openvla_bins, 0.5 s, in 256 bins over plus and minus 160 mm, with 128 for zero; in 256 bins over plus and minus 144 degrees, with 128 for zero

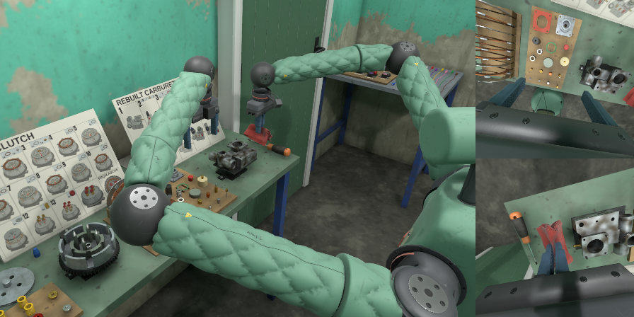R 80 -109 1444, -2 85 52, -62 40 -68, 5. L -112 -65 1198, -2 86 51, 61 -40 68, 110. Base. Camera 1626, 2 -86 -52

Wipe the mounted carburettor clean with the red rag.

104 168 97 128 128 128 0 127 129 128 128 128 128 255 128 128 128
